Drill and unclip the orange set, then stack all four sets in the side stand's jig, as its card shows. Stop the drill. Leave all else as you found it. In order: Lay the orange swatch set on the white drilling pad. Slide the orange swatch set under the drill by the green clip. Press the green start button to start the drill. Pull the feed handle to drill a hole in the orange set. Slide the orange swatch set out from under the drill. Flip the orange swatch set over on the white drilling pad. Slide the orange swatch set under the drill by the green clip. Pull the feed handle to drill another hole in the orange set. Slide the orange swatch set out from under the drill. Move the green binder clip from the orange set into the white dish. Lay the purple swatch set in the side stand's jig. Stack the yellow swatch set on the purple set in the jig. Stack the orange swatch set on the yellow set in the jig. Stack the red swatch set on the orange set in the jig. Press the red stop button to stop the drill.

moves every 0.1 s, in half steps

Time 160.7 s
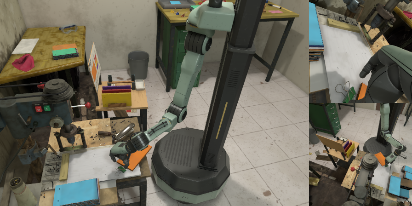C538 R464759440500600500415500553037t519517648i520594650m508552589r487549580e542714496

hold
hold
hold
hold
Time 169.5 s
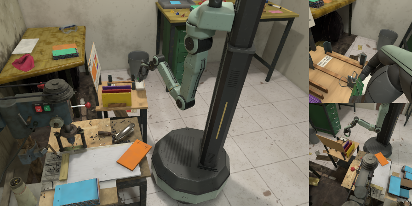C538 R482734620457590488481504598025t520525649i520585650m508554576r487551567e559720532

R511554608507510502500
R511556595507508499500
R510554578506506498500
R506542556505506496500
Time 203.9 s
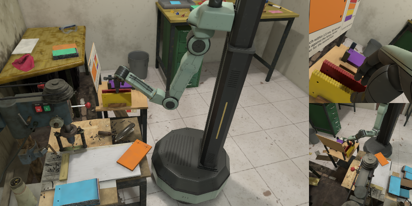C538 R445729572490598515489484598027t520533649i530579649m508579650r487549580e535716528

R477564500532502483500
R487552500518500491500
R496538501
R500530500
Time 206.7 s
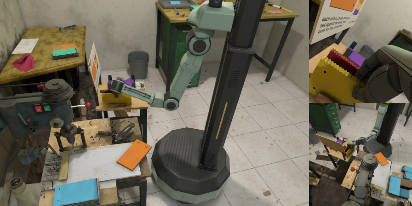C538 R442741574497596527489473596008t519543648i531570650m508570649r487550569e535717526

R500468500t503524490
R500444503500500500500t503523491i498488496m499490495r500501499
R501426504497500500500
R501432530485500497500t503522492i498489496m500490496
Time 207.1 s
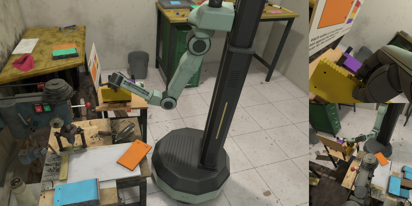C538 R442728575497597525489475596008t519543648i531570650m507570649r487551568e531715527

R499452567471500495500m500491496
R495470598475500497500
R492478613
R491480619497502500500
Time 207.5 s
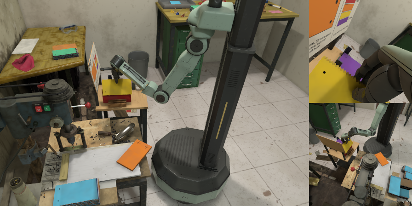C538 R442722595500600508488492599013t520540649i531572651m508572651r487551568e522711537

R490476627494502499500
R492474636486502498500
R493476635474502495500t502526491i497487495m499491495
R495486611469502493500t501509496i499495498m500497499
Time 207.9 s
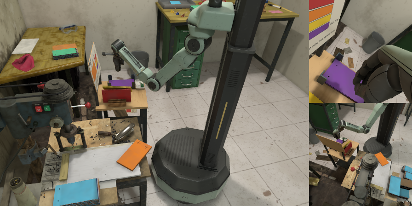C538 R441717623503600491490509599000t521554645i530565648m507564646r487551568e512701556

R497494584471500489500t499488504i501505502m501506504r500499503
R498500552481500492500t499491504i501501502m501502503r500497512
R500500520t499495503i501499501m500500502
R500502500500500500500t500502501i500495500m500496500
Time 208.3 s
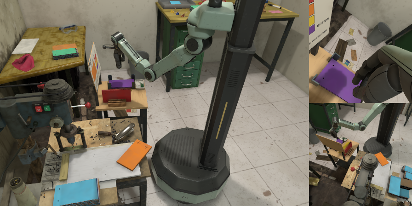C538 R441717632507597479491522597000t520546648i531566650m508566649r487548579e506691568

Rt500504500i500495500m500496500
Ri499499500m500499500
R500500500t501511497i498495498m499495498r500500498
Rt502519493i498491496m499491496r500500496
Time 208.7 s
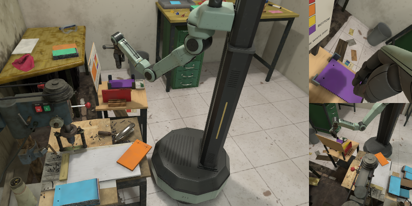C538 R441717632507598479490522597000t520551648i530563650m508562649r487548578e506692568

hold
Rt501508497i499495498m500496498r500500496
Rt500501500i500499500m501500500r500500497
Rt500500499m500501500r500500497
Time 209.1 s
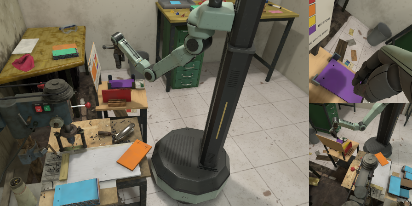C538 R441717632507598479490522597000t520551648i531563650m508562649r487548573e506692568

R500500500t500501499i500499500r500501497
Rm499499500r500502498
Rt500502500i499498500r500501500
Rr500500501
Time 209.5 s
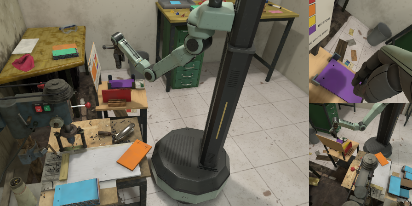C538 R441717632507598479490522597000t520550648i531563650m508562650r487550572e506692568

Ri499498499
Rt500503499r500500501
Rm500499499
hold
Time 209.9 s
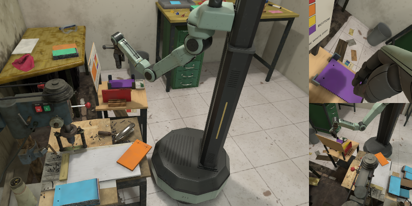C538 R441717632507598479490522597000t520550648i530563650m507562649r487550573e506692568

hold
hold
hold
hold
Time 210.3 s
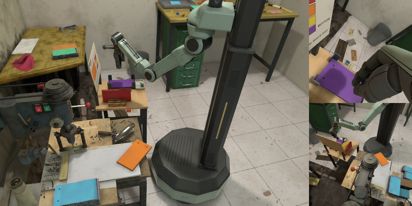C538 R441717632507598479490522597000t520550648i530563650m508562649r487550573e506692568

hold
hold
hold
hold
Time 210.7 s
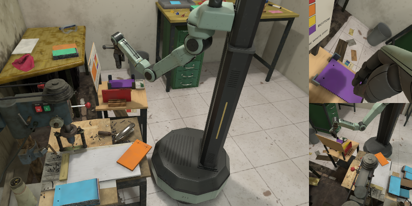C538 R441717632507598479490522597000t520550648i530563650m508562649r487550573e506692568

hold
hold
hold
hold
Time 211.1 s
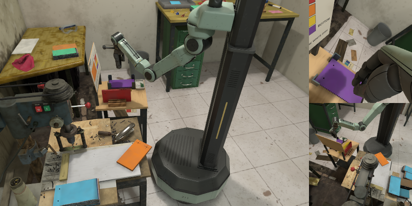C538 R441717632507598479490522597000t520550648i530563650m508562649r487550573e506692568

hold
hold
hold
hold
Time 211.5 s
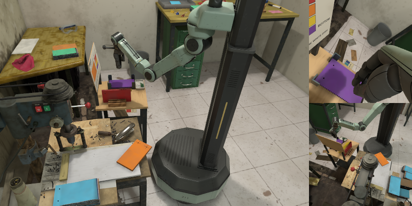C538 R441717632507598479490522597000t520550648i530563650m508562649r487550573e506692568

hold
hold
hold
hold
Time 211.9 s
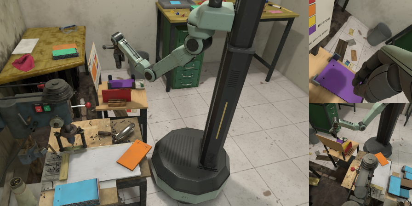C538 R441717632507598479490522597000t520550648i530563650m508562649r487550573e506692568

hold
hold
hold
hold
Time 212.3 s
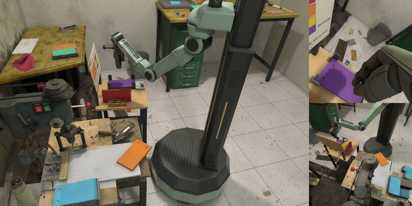C538 R441717632507598479490522597000t520550648i530563650m508562649r487550573e506692568

hold
hold
hold
hold
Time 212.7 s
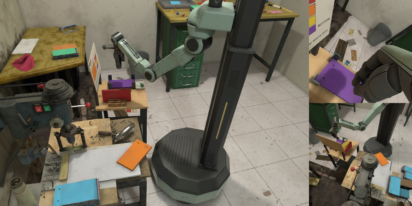C538 R441717632507598479490522597000t520550648i530563650m508562649r487550573e506692568

hold
hold
hold
hold
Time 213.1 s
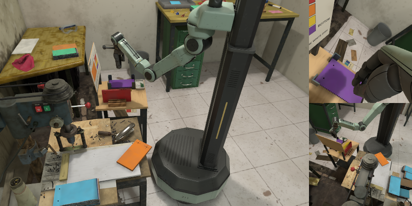C538 R441717632507598479490522597000t520550648i530563650m508562649r487550573e506692568

hold
R512510496501490512500t500501500i500499500m501500500r500500501
R527518492504480525500t500493501i501507501m501508501r500499503
R537524489506476533500t500485500i502514500m500512500r500499506
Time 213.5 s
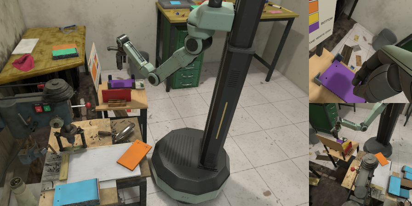C538 R444719631497598482478517596001t520547649i531566650m508567650r487549575e513698566

R540528486507472538500t500483500i500514501m500516500r500499506
R543532484508470542500i499511499
R546532481509472544500
R548532480509472544500
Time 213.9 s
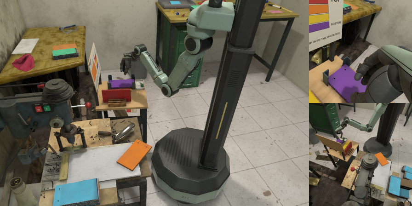C538 R453726627470594485455499589028t520533648i530579649m508580649r487548580e535712555

R546532481510474543500i500501500
R544530481511478540500
R542530482511480540500
R539530482511484537500
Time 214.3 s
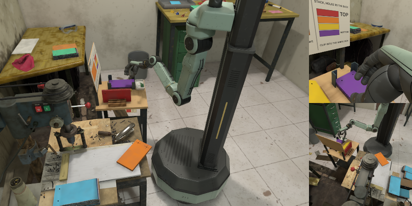C538 R461732622446583487444476579029t520532648i530580650m508580649r487548580e553719540

R536530482510488535500
R535528483510490533500
R534528481511492530500
R531526481511496530500
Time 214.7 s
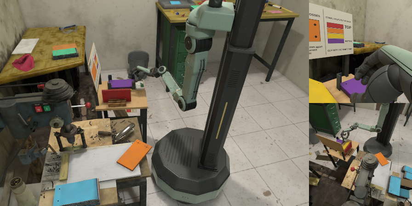C538 R468737618428569489447455572029t520532648i530580650m508580649r487548580e561720529

R529526482511496530500
R528526481509498528500
R526526477509500528500
R523526474512502529500
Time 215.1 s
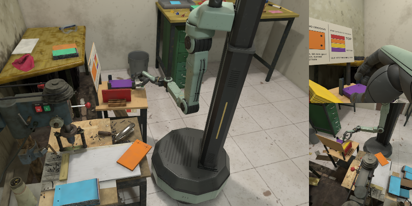C538 R473742613415552494458439567029t520532648i530580650m508580649r487548580e564720521

R520526474512504529500
R513524472512506529500
R508522468511510527500
R504522466510512525500
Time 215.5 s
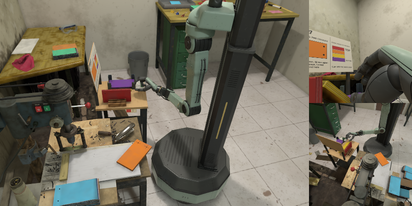C538 R476746607406534505476425562029t520532648i530580650m508580649r487548580e566720516

R503520465507514522500
R500516464506516518500
R499512473504514512500
R499506488502508506500
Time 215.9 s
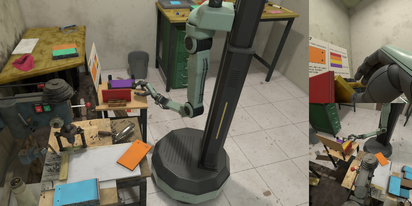C538 R475749601404523515491421561029t520532648i530580650m508580649r487548580e570719513

R499500498
hold
hold
hold
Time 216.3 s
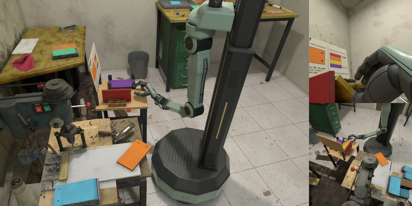C538 R475749601404522516492421560029t520532648i530580650m508580649r487548580e570719513

hold
hold
hold
hold
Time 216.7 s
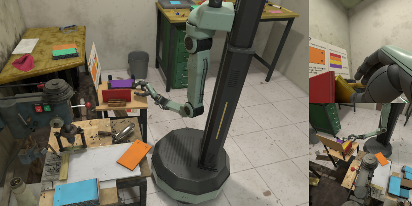C538 R475749601404522516492421560029t520532648i530580650m508580649r487548580e570719513

hold
hold
hold
hold
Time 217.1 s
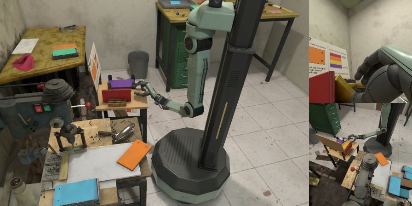C538 R475749601404522516492421560029t520532648i530580650m508580649r487548580e570719513

hold
hold
hold
hold
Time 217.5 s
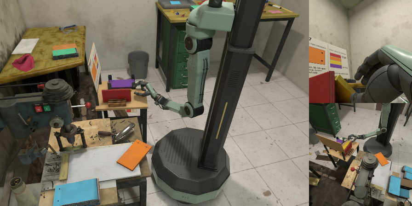C538 R475749601404522516492421560029t520532648i530580650m508580649r487548580e570719513

R488500497
R474500495
R468502495
R471502495
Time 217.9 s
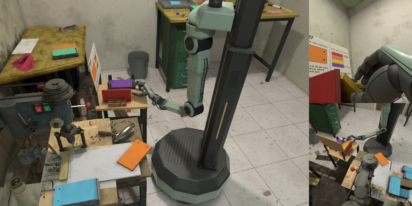C538 R470749600404522516492421560029t520532648i530580650m508580649r487548580e570720515

R474500495
R475500497
R485500497
hold
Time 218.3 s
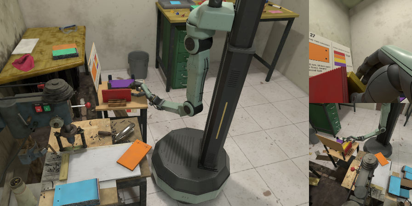C538 R466749600404522516492421560029t520532648i530580650m508580649r487548580e569720517

hold
R500500500
hold
hold
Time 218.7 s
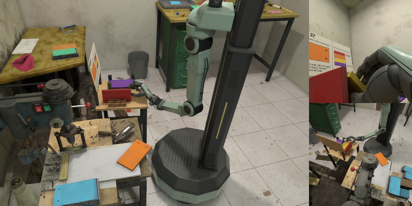C538 R466749600404522516492421560029t520532648i530580650m508580649r487548580e569720517

Ri500501500
Rt500503500i500498500m500497500
R500500500498500501500t500505500i500496500m500496500
Rm500496500
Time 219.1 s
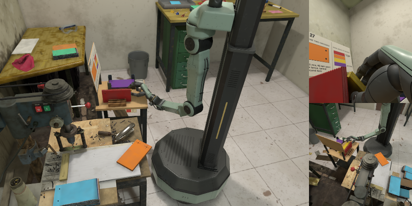C538 R466749600404521516493421561023t520536648i530578650m508577650r487548580e569720517

Rt500504500i500496500m500496500
Rt500503500i500496500m500496500
Rt500503500i500496500m500496500
Rt500504500i500496500m500496500
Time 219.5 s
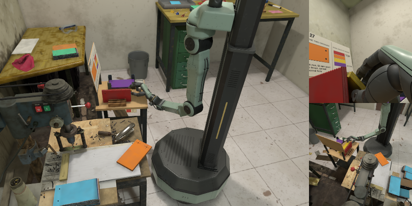C538 R466749600404521516493421561014t520539648i531573650m508572650r487548580e569720517

Ri500496500m500496500
Rt500499500i500496500m500495500
Rt500501500i500501500m500499500
Rt501511497i499497499m499496498r500500498
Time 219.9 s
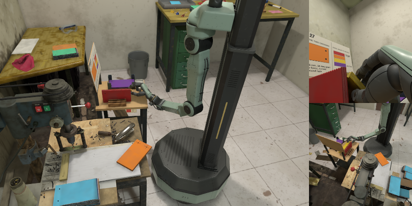C538 R466749600404521516493421561012t520540649i531571650m508570650r487548580e569720517

Rt502521493i499493497m499493496r500500496
Rt502525490i498488495m499489494
Rt502523491i498489496r500500496
R500500500i498489496m499488495r500500497
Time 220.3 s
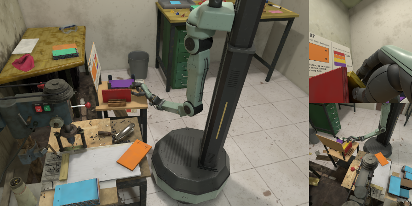C538 R466749600404521516493421561007t520543648i530570649m508569649r487548575e569720517

R500498500497500500500r500500497
R500496503490500500500r500501497
R499492506480498498500
R499488508474498495500r500501497
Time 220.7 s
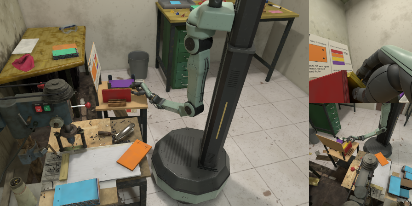C538 R465748601404524513491428569008t519543648i530570649m507570650r487549571e570720516

R499486511469500496500
R498486514468500495500r500501497
R498486514468500495500
R498490514472502497500
